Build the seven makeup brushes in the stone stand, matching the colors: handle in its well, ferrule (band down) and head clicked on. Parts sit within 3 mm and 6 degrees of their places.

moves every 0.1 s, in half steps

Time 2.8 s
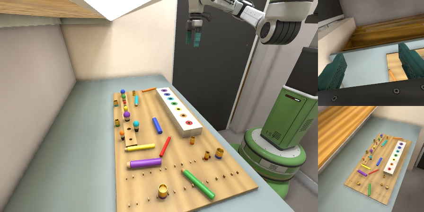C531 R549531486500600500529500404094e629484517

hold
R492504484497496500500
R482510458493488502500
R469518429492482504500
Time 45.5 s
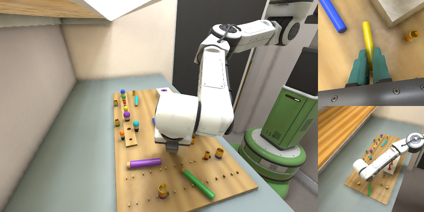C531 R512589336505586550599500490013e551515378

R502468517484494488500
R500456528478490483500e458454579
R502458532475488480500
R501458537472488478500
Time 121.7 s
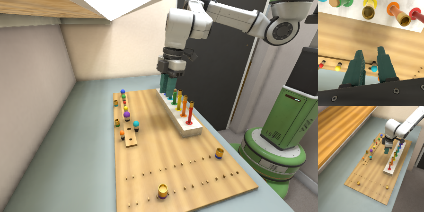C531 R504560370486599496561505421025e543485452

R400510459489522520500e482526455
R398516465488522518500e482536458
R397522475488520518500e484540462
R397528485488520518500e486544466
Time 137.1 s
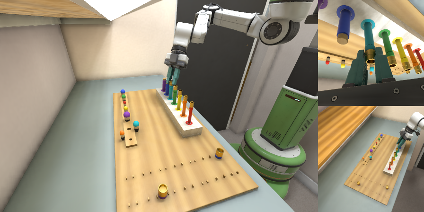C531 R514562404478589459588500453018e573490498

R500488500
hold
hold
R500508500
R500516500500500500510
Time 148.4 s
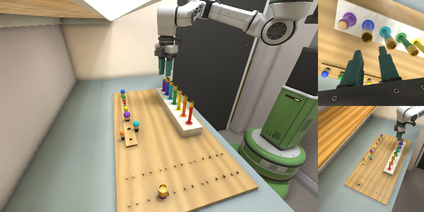C531 R506553410498600498573500431030e557482479

R466488401498500503500e452502426
R473508396496500505500e453514424
R479514394496500505500e459514424
R488518393496500505500
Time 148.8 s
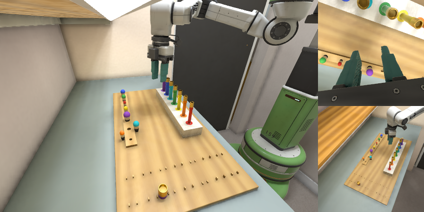C531 R500553388496600496573500431038e548484463

R492520394495500506500
R497524395493500505500e472520426
R499526395493500505500
R502526394496500505500
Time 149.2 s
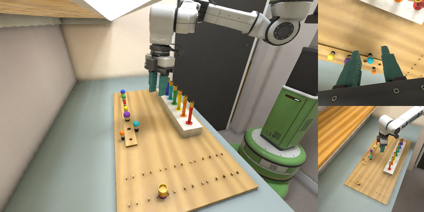C531 R499558365493599492573500431038e541488446

R504528396496500505500
R505528397495500506500e487524420
R507530398493500505500e491522418
R508530397493500505500e495524417
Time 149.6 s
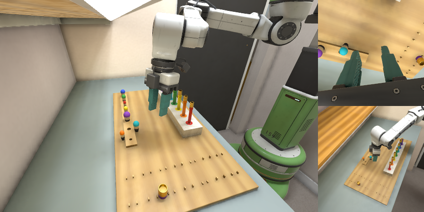C531 R500564344490599489573500431038e538494429

R508532397493500505500e499528415
R508530397495500506500
R508530397495500506500
R508532397493500505500
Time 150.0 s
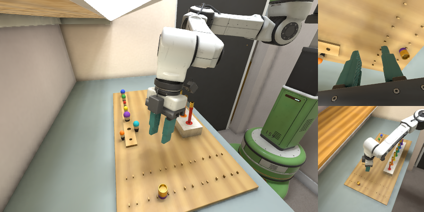C531 R501571321486598486573500431038e539500410

R509532399495500503500e523530411
R508530407496500505500e527526412
R506528418496500505500e529526418
R503526438496500505500
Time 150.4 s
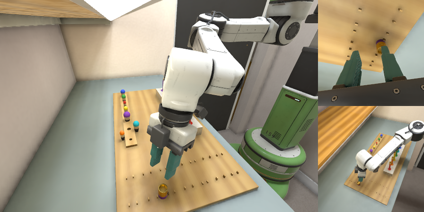C531 R503578302484597483573500431038e544507391

R504522457
R500510477
hold
R499498502499500502500
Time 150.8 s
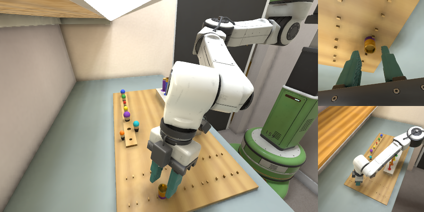C531 R503581296483597482573500431038e547510384

hold
hold
R500522500
R500542500500500500462
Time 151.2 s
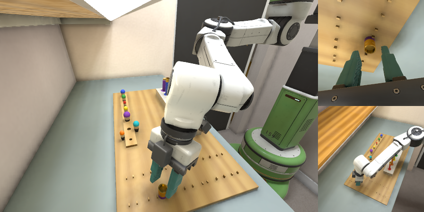C531 R503582296482597481573500431038e547511385

R502538501
R502518501
R500506500
hold
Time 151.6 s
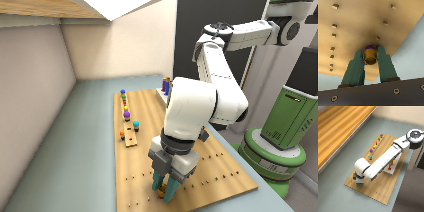C531 R504588296482597482573500431022e548514384

hold
hold
R497482523e486480530
R495464547e473466560
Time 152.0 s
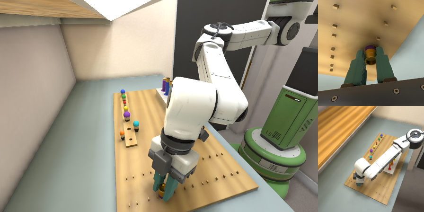C531 R503587297482597481573500431021e547513386

R493450579e462456590
R494452595e464458607
R492452606e470460614
R494454607e480458612
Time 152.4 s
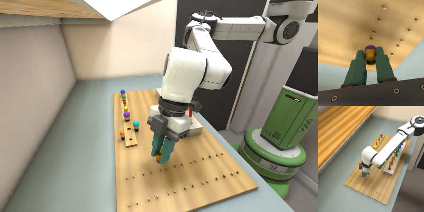C531 R502576316482596481573500431021e539504407

R494456610e488458611
R492454609e495464609
R492456609e502468607
R492460609e509468601
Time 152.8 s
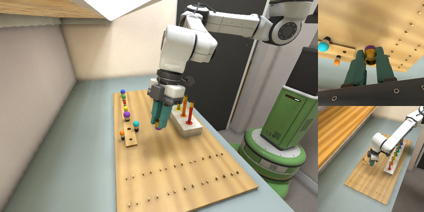C531 R500567339482597481573500431021e538496430

R494460610e516466599
R494460610e522464597
R494462610e528470596
R494462610e533472593
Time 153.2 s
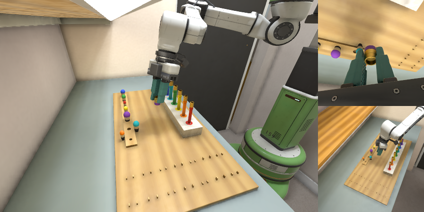C531 R499559362482597481573500431021e542489452

R496464612e539476592
R498466611e543480588
R500470612e547484586
R503472612e552484582
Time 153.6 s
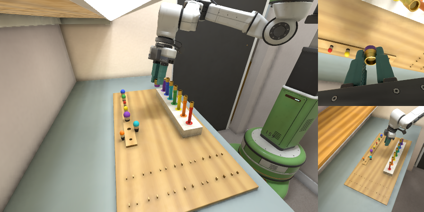C531 R498552386482597481573500431021e551485471

R507478613e556486580
R513486612e560494579
R520496613e566498578
R528510609e568502572
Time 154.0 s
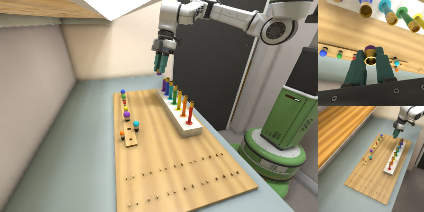C531 R500549410482597481573500431021e564483488

R530524598
R528536581
R520540555
R514538531
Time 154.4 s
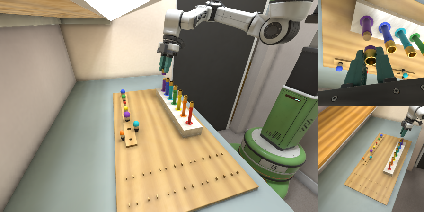C531 R506556427482597481573500431021e576487499

R506524512
hold
hold
R502506501
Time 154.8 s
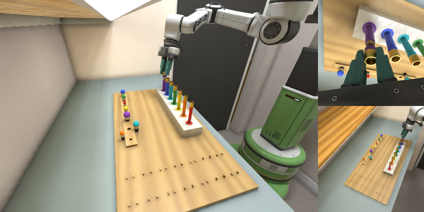C531 R507559429482597482573500431021e576489501

R502512501501500498500
R503514500
R501512498e497500498
R500508500
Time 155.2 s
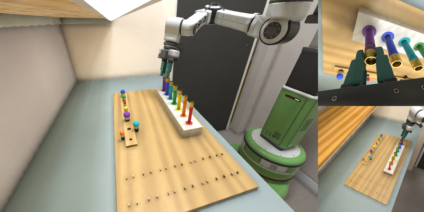C531 R507562429483597482573500431021e576490500

hold
R500500500
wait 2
R500508500
R500516500
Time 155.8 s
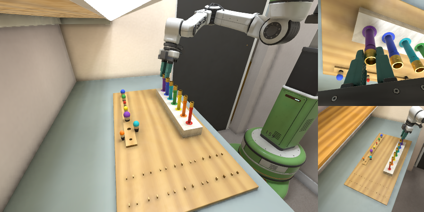C531 R507563429483597482573500431021e576490500

R500518500
R500518500
R500520500
hold
hold
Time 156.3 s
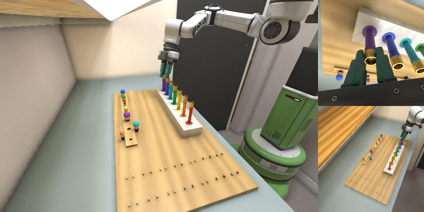C531 R507563429482597482573500432021e575491500

R503502500
R503486500
R502484501
R502488501
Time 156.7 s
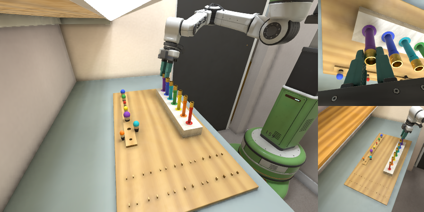C531 R507561429483597482573500431021e576491500

hold
hold
R500508500
R500516500500500500510e497500498
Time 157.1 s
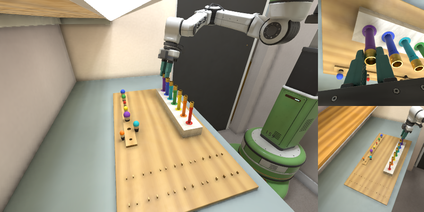C531 R507562429483597482573500431021e576491501

Re497500498
hold
hold
hold
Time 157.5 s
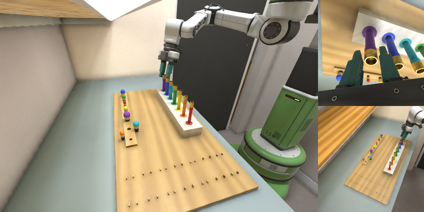C531 R507563429483597482573500431031e576491500

hold
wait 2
R484492488
R464488471
R442496457
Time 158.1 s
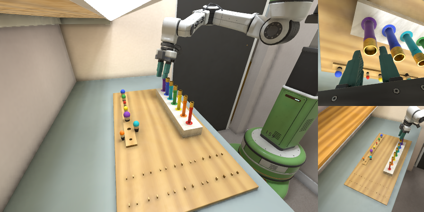C531 R503562426483597482573500431031e572491498

R429510448500500500497e434514442
R421520445e431520435
R420526444e436528433
R421528445499500502500e438528427
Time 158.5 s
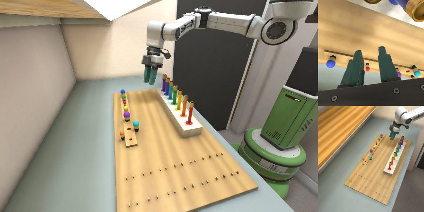C531 R485566413483597482573500432028e558495485

R421528445
R420526446
R419526448
R425528453e456528414
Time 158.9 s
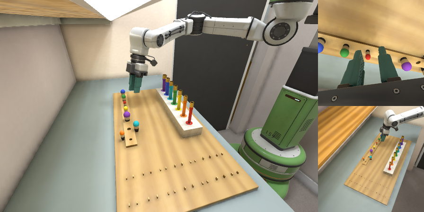C531 R469572402483597481573499432028e547502468

R434526460
R451524471
R467522481
R483514492
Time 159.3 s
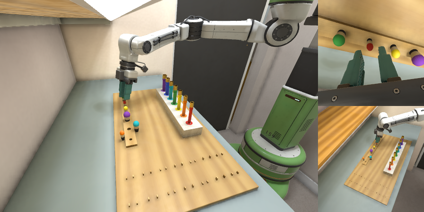C531 R459578396483597481573500432028e541508454

hold
hold
hold
R500522500
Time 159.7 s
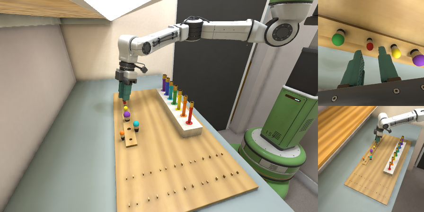C531 R459578396483597481573500432028e541508453

R499544502500500500472
R500540500
R500520500
R500506500
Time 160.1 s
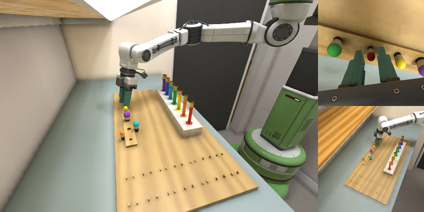C531 R459585396483597481573500432022e541513452

hold
hold
hold
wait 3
R502478501
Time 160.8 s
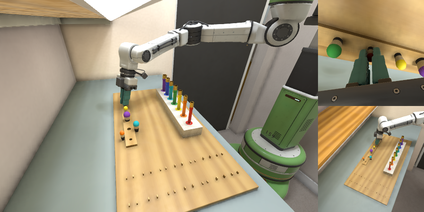C531 R459585396483597481573500432011e541513452

R504456498
R520442491e503460518
R539442477e508456525
R560446466e512452530
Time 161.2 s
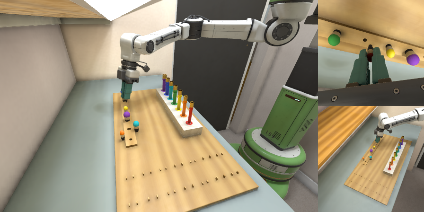C531 R463575394482597481573500431011e542506456

R575452457
R580454454
R583462451
R583464451e508464509
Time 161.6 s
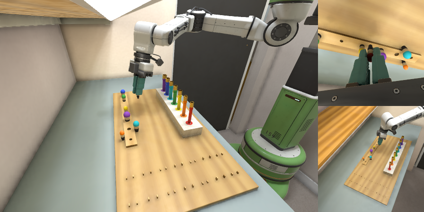C531 R479565384482597482573500431011e544498461

R585466450e509462507
R585468450e508466503
R585470450e504470495
R585472450e502470488
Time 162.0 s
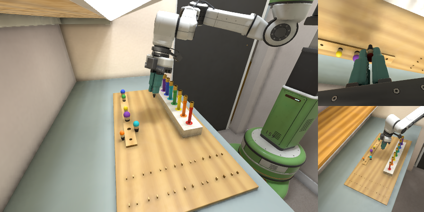C531 R497559374482597481573500431011e546490461

R585474450
R587474449
R585474450
R580478454
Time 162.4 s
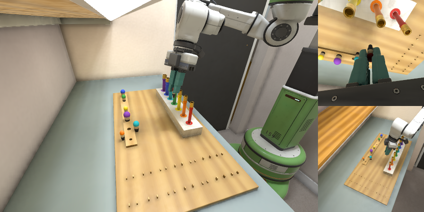C531 R516553364482597481573500431011e546485458

R571482459e496476469
R555492467
R540498476
R520502488
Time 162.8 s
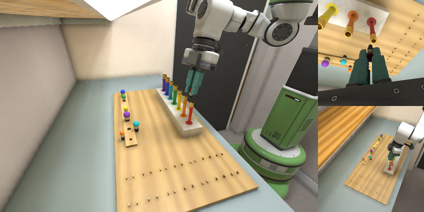C531 R528551356483597481573500431011e545482452

hold
hold
R500506500
R502512501502500501500
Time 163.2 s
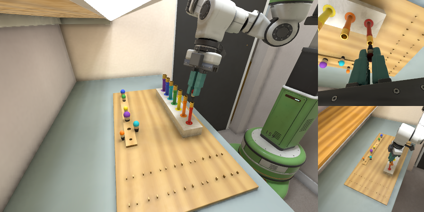C531 R529552356483597481573500432011e544482452

R502518501
R500518500
R500512500
hold
